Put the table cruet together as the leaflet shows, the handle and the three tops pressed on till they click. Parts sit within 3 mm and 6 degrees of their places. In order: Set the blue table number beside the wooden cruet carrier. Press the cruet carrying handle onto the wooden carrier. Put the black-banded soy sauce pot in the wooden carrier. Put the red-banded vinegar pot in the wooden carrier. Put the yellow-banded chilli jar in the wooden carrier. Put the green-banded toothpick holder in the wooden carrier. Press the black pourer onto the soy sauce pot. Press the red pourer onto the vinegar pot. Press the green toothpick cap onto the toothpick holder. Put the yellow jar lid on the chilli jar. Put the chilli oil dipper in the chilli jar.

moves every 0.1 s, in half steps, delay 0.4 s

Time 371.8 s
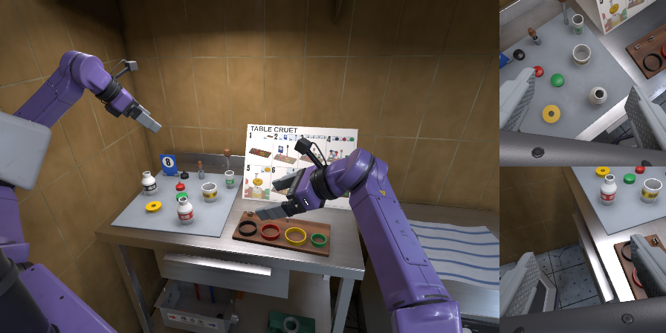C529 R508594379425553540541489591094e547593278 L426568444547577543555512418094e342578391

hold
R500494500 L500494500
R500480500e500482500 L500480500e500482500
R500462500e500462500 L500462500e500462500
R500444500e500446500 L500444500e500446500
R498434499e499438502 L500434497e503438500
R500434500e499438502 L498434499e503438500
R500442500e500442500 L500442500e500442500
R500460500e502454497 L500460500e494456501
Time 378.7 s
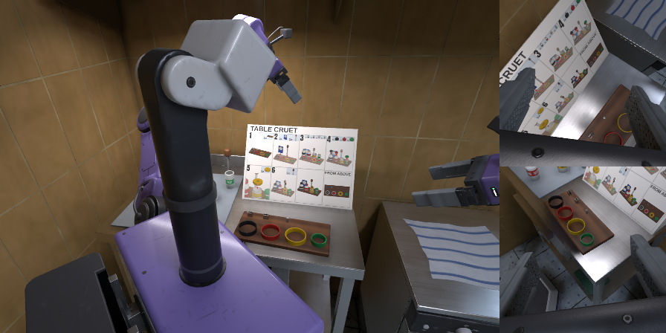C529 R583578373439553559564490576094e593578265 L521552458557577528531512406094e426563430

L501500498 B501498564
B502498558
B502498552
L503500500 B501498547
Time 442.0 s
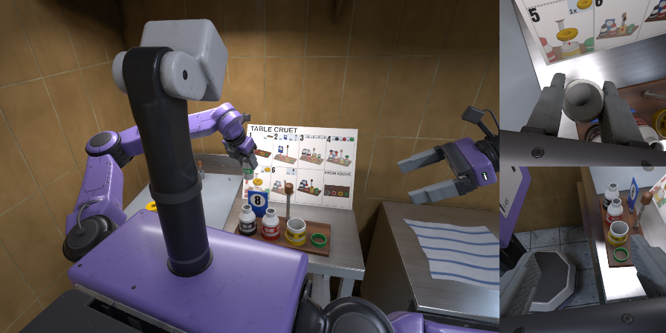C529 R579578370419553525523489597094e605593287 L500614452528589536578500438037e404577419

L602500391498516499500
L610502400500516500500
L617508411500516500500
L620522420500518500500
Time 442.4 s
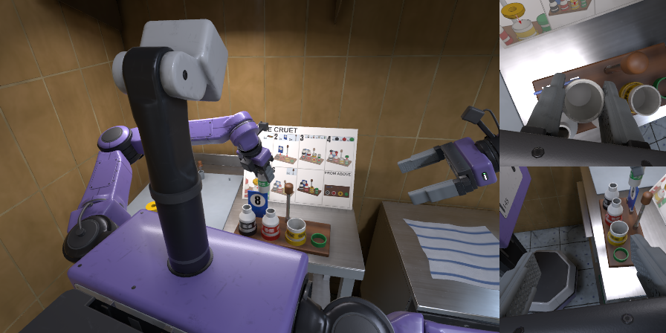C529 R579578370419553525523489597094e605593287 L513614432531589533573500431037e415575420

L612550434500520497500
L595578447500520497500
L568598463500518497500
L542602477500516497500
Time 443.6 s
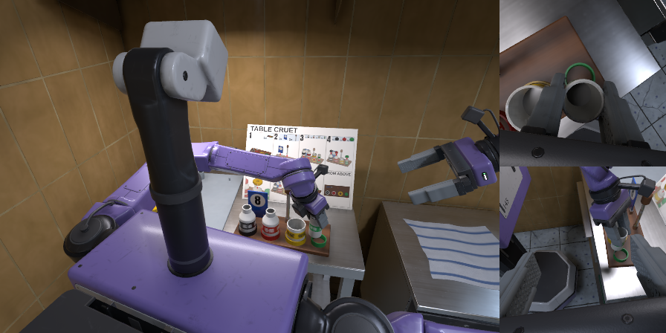C529 R579578370419553525523489597094e605593287 L548636407538589525555500416037e447584418

L521512516
L525520516
L522524514
L514524508
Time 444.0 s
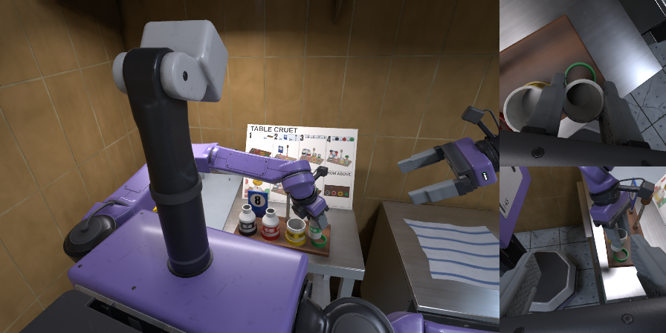C529 R579578370419553525523489597094e605593287 L548636407538589525555500416037e446584418

L506522505
L502518501
L500518500
L500518500
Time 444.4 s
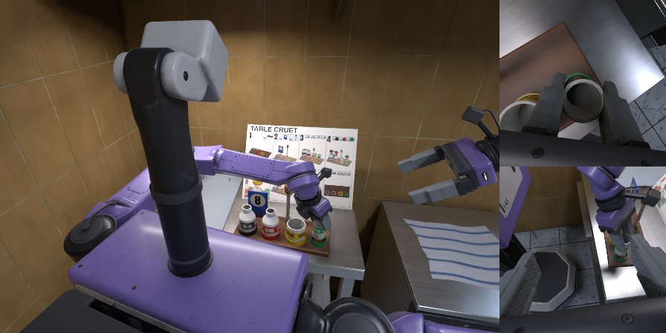C529 R579578370419553525523489597094e605593287 L551640409538589525555500416037e449586417

L500520500
L499522502
L497520500
L498514499
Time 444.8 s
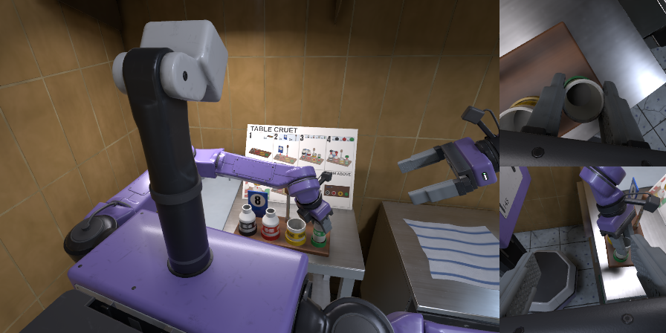C529 R579578370419553525523489597094e605593287 L552643410538589525555500416037e450588418

hold
L500502500
hold
hold
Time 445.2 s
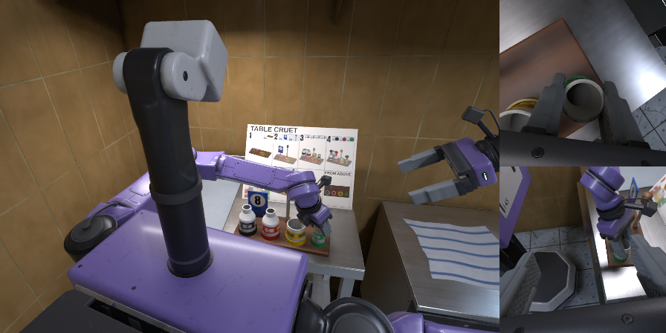C529 R579578370419553525523489597094e605593287 L552646410538589525555500416037e450590418

L500502500500500500512
hold
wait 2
L500490500
L500474500
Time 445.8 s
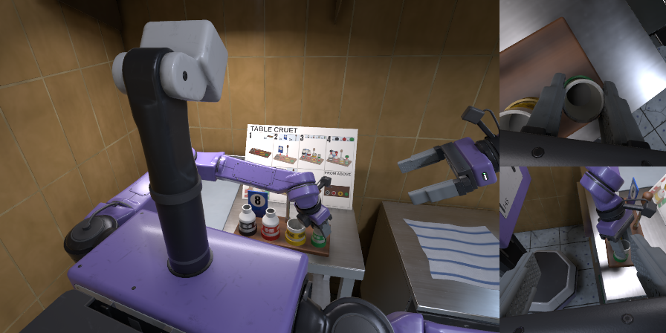C529 R579578370419553525523489597094e605593287 L552647410538589525555500416049e450590418

L493446502
L481414506
L456398512501502498500
L424402521
L394424528501502498511
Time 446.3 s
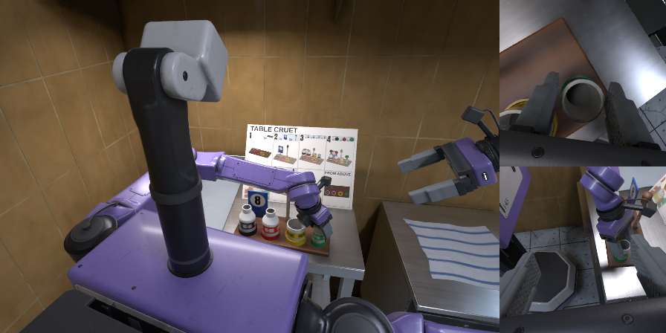C529 R579578370419553525523489597094e605593287 L552645410538589525555500416049e450588418

L372452534501502498500
L361478538
L356494542
L357504547500500500500
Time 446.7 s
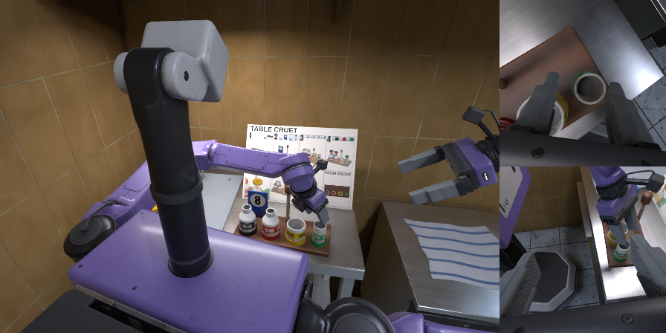C529 R579578370419553525523489597094e605593287 L544630412539589525554500416049e439581420

L359508554501500498500
L365510563e351534478
L369512571500502500500e357538467
L374510581500502500500e368538459
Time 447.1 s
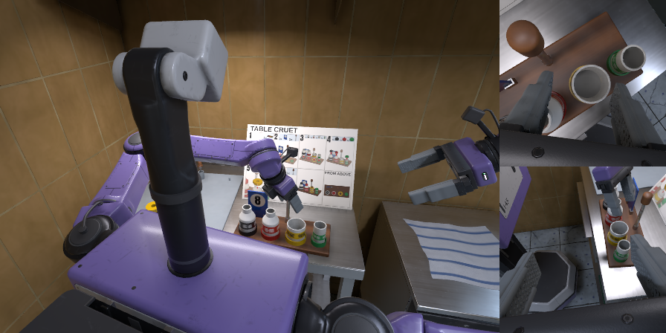C529 R579578370419553525523489597094e605593287 L523625418540588525553500415060e416581422

L378510589
L382510594500500500500
L387512600501500498500
L391510605
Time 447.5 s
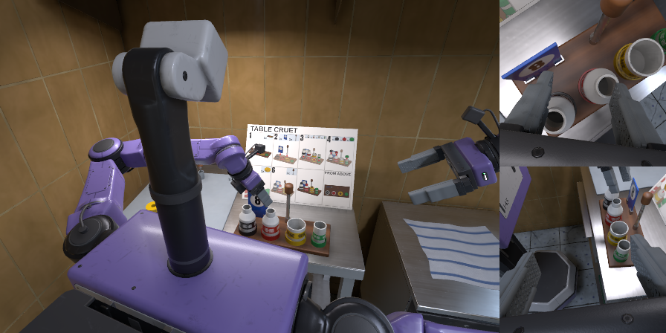C529 R579578370419553525523489597094e605593287 L502627428542587526553500415060e393586418

L395510609
L399508611
L402508614501502498500
L402508614
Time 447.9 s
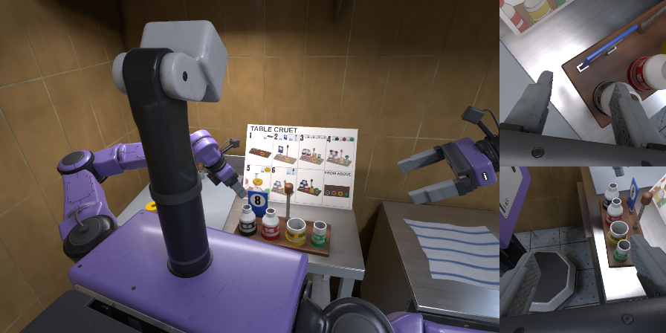C529 R579578370419553525523489597094e605593287 L483628443543587526552500415060e377591410

L401508615
L402510614503500500500
L402508614
L402508614503500500500
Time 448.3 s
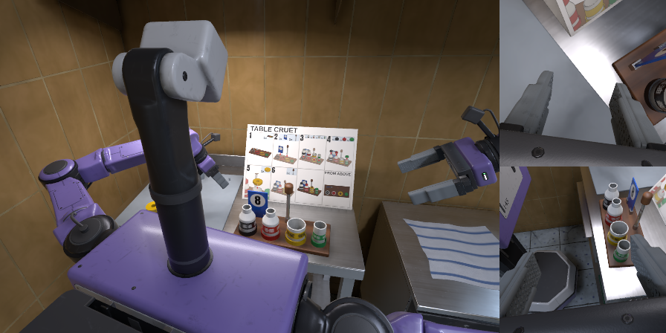C529 R579578370419553525523489597094e605593287 L468629461543586526551500414060e371593405

L402508614502500497500
L402510614e525506524
L402510614e536506532
L405514613501500498500
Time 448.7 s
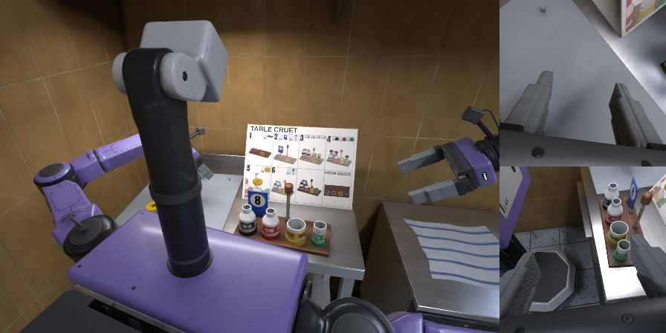C529 R579578370419553525523489597094e605593287 L452631479544586526551500414060e371594405

L406522612
L416536602504500498500
L428554586
L447560563
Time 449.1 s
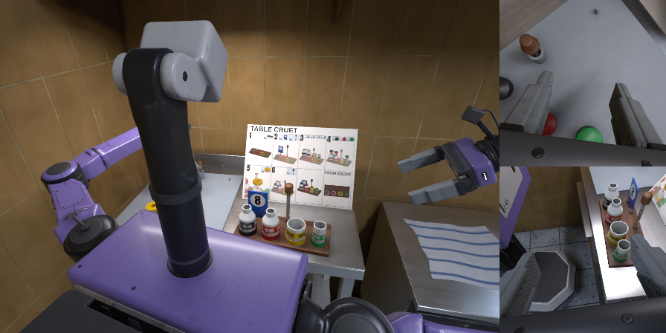C529 R579578370419553525523489597094e605593287 L438632495545585526551499414060e374595407

L468556539503500500500
L486540519
L494524508
hold
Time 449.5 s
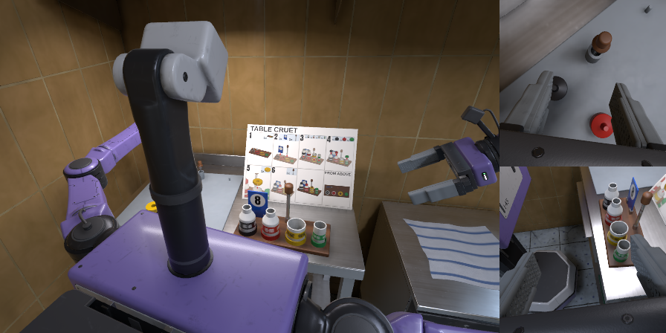C529 R579578370419553525523489597094e605593287 L423638513547584526550499413060e387597416

hold
hold
hold
L506510502
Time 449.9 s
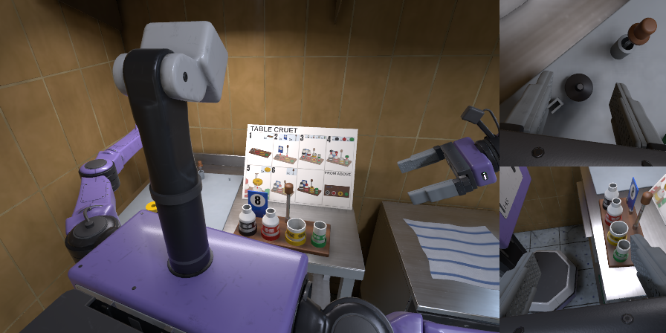C529 R579578370419553525523489597094e605593287 L420644516547584527550500413060e390599418

L511524506
L514542508
L516556509
L512556507
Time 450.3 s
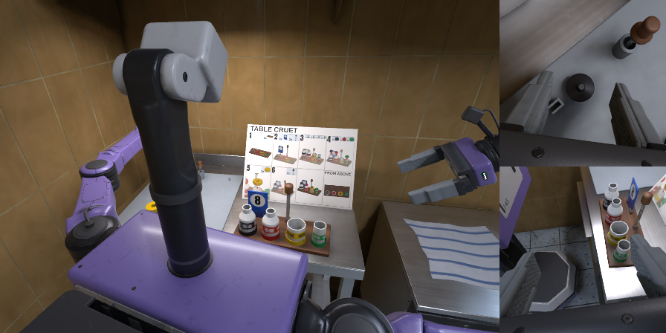C529 R579578370419553525523489597094e605593287 L420645517547584527550500413060e390599418

L508550503
L503536500
L500524500
hold
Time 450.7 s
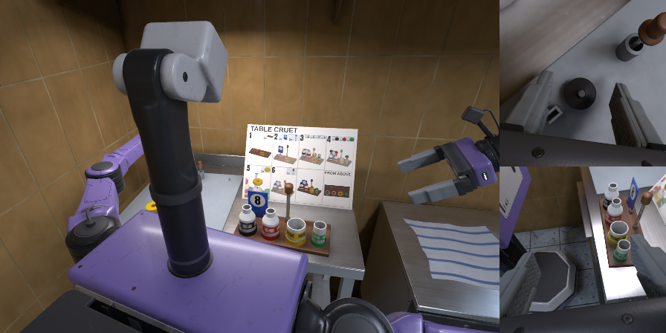C529 R579578370419553525523489597094e605593287 L422652518547584527550500413060e393602419

L500506500
hold
L500500500500500500460
L500500500500500500460
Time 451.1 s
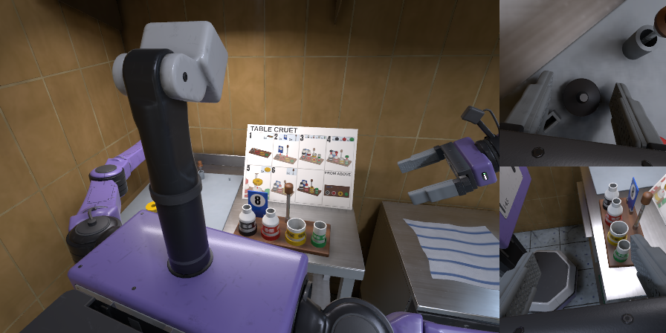C529 R579578370419553525523489597094e605593287 L423657518547584527550500413060e394604419

L500500500500500500460
L500500500500500500490
L500500500500500500490
L500500500500500500490
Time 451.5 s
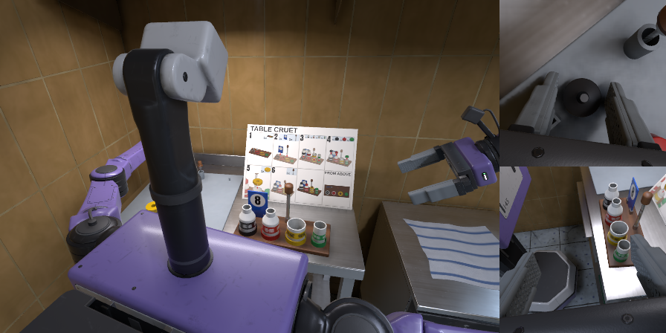C529 R579578370419553525523489597094e605593287 L423658518547584527550500413037e394604420

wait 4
L501484498
L504466495500498500500
L512436481500496500500
L526416462500494500500
L545412436500492500500
L562422414500492500500
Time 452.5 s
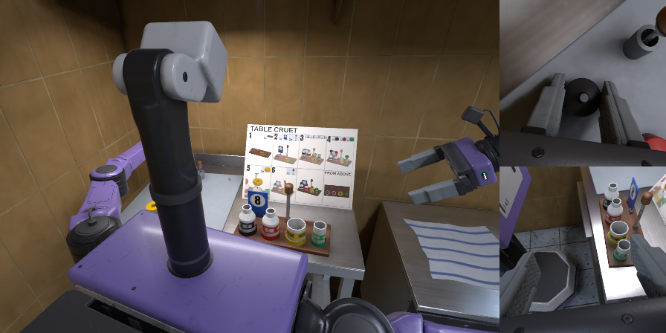C529 R579578370419553525523490597094e605593287 L423656518547584527550500413037e393604419

L574442395498492499500
L580460387498492499500
L583472383498492499500
L585478384498492499500
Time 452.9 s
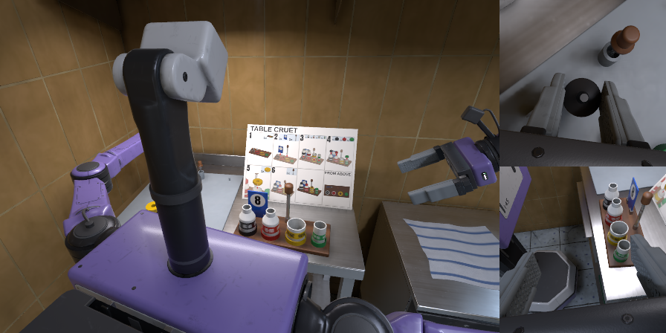C529 R579578370419553525523489597094e605593287 L429643510545584530554501416037e381598413

L586480382498492499500
L586480382498494499500
L586482382498494499500
L586482382498494499500
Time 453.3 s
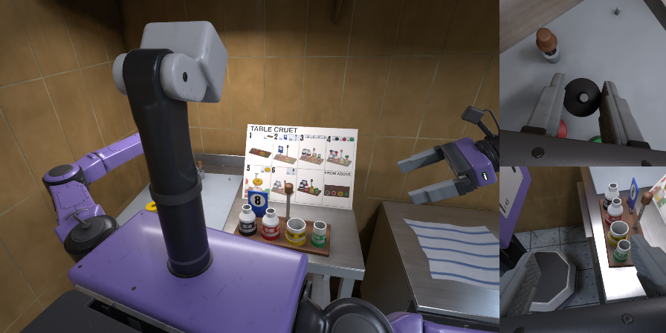C529 R579578370419553525523490597094e605593287 L440638495544584532557501418037e373596407

L586482382498492499500e498500499
L583482383500492500500
L583482383500492500500
L583482383500492500500
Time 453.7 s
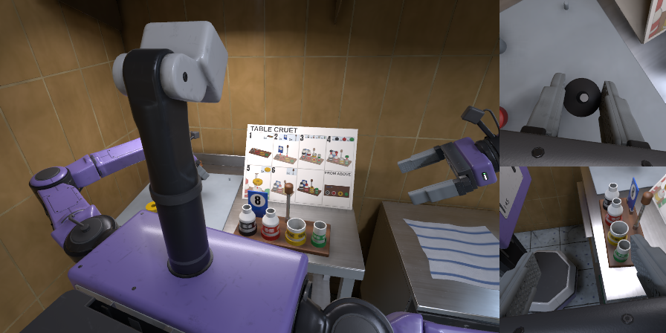C529 R579578370419553525523490597094e605593287 L455634474543584533561500421037e368595401

L585482384500492500500
L585482384498492499500
L584482385498494499500
L583482387500494500500
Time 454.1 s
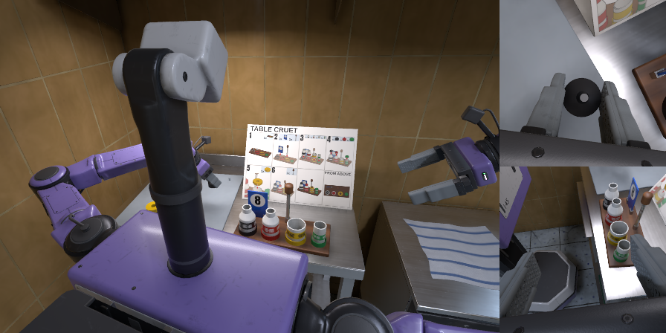C529 R579578370419553525523489597094e605593287 L468631456541584536565500424037e369595403

L575484394500494500500e572474547
L567486405500494500500
L550488427
L536492449
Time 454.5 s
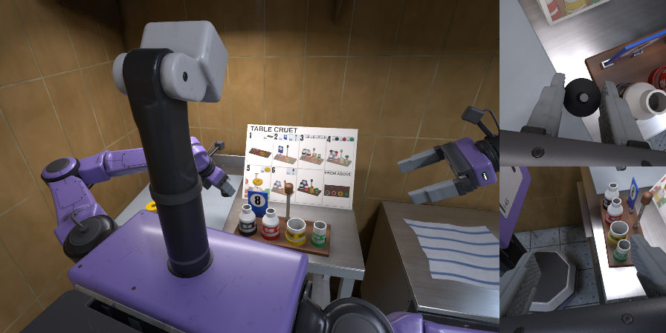C529 R579578370419553525523489597094e605593287 L482628437540584537568500427037e377590409

L519494472500498500500
L510498487
hold
L501500498
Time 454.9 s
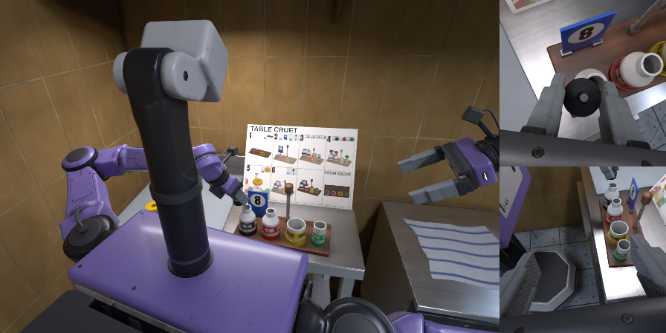C529 R579578370419553525523489597094e605593287 L491626424539584538570500429037e387587415

hold
hold
L508506509
L518512519
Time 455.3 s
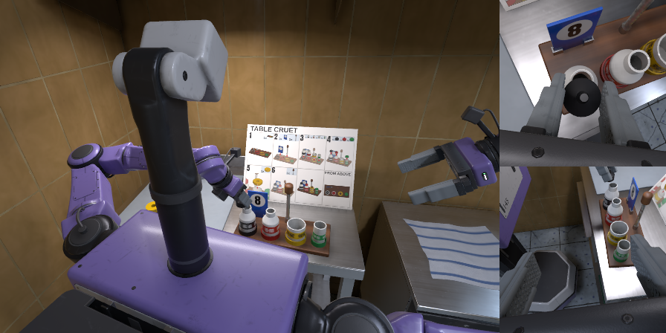C529 R579578370419553525523489597094e605593287 L492626423538584539570500429037e388586416

L522520521
L518526519
L512524511
L505520506
L502518501
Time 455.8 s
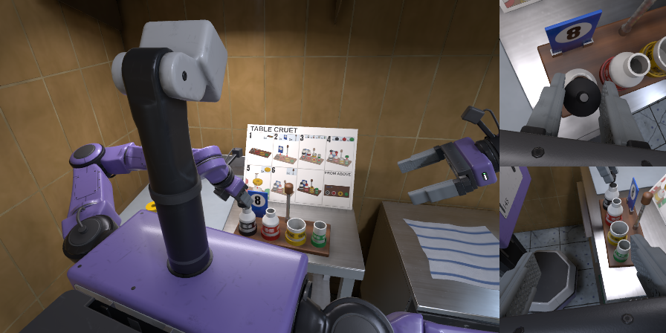C529 R579578370419553525523489597094e605593287 L494628425538584538570500429037e390586417

L500518500
L500520500
L500518500
L500514500
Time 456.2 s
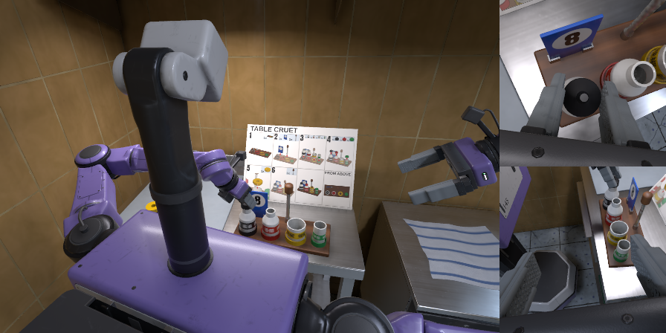C529 R579578370419553525523489597094e605593287 L496631426538584539570500429037e392588417

hold
hold
L500504500
hold
